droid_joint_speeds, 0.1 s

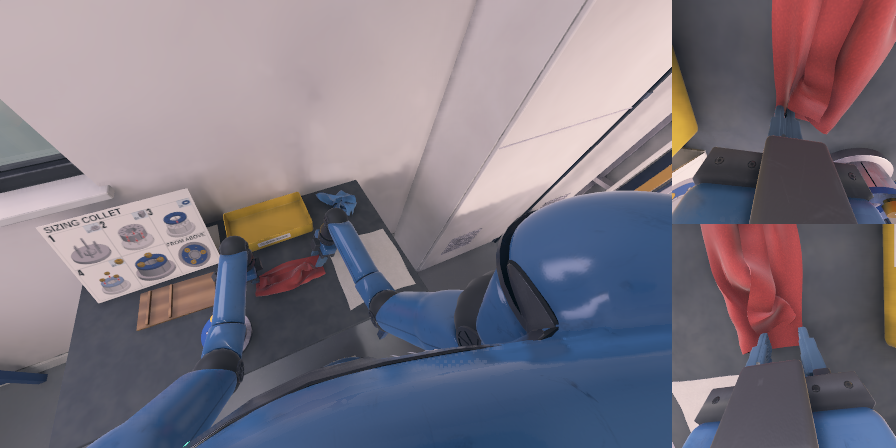R joints -1 14 79 20 -92 -87, 522 -129 22, 0 34 -94, 100 -1 0, 41. L joints -13 18 73 0 -92 -78, 534 109 14, 0 0 -100, -100 1 0, 2. Torso joints 782. Base. Camera 95 -28 848, 54 -22 -81, -38 -92 0

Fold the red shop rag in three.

[0.00, 0.00, 0.00, 0.00, 0.00, 0.00, 0.57, 0.00, 0.00, 0.00, 0.00, 0.00, 0.00, 1.00, 0.000, 0.000, 0.000, 0.00]
